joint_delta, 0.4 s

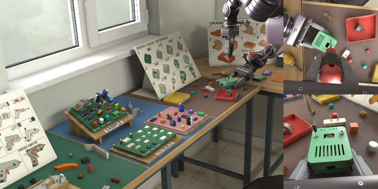R joints 61 46 -120 84 13 26 -125, 455 -69 758, 21 87 -45, 97 -23 0, 66. L joints 129 -7 -134 99 -36 30 -151, 438 -34 955, 0 0 -100, -23 97 0, 31. Torso joints 742. Base. Camera -828 1508 1478, 75 -56 -36, -62 -78 -6

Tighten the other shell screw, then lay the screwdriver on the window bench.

R500499500499499500501490 L434543572471378472902490 B500500500
